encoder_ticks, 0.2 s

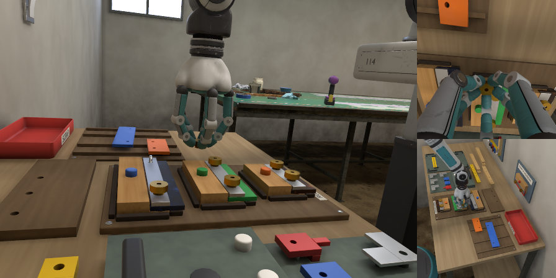R joints 1 37 112 0 31 -133, 547 -4 61, 0 0 -100, -67 74 0, 19, tips 0 -17 146, 16 -6 146, 10 14 146, -11 14 146, -16 -6 145. Torso joints 782. Base. Camera 672 543 195, -24 -94 -23, -97 23 8
2055,2465,3325,2048,2399,538,19,0,-17,146,16,-6,146,10,14,146,-11,14,146,-16,-6,145,782,0,0,2048

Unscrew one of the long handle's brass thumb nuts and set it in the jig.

2070,2417,3420,2052,2357,741,4,-1,-6,140,1,-1,137,1,1,137,0,1,136,-1,-2,138,782,0,0,2048
